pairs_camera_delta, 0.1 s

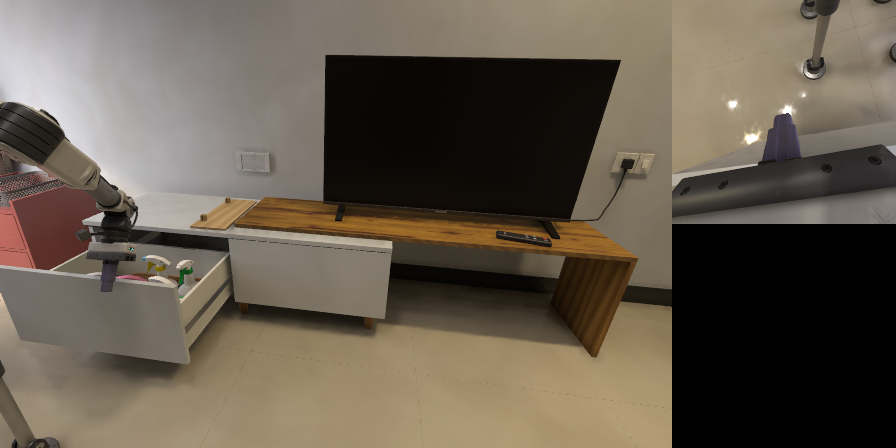R -623 172 892, -4 98 -17, -99 -2 12, 0. Base. Camera 905, 3 -93 -38

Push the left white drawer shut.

position x=+1 y=+18 z=+7 rotation rx=-0.1 ry=+0.0 rz=-0.1 | base forward=+0 left=+0 turn_left=+0.0
